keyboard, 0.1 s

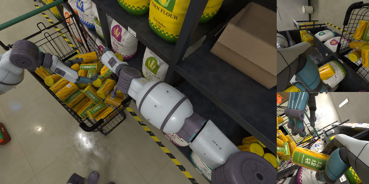R -115 601 489, 5 76 65, -71 -43 56, 50, tips 22 22 153, 30 93 154, 6 92 154. L -252 597 436, 48 55 68, -64 -32 70, 90, tips 21 -3 153, 30 -113 154, 6 -113 154. Base. Camera 1675, 1 89 46, 100 -2 0

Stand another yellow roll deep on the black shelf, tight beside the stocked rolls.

R> d23 f7 s15 k1 e2 l1 x15 L> a26 r4 w3 q2 l1
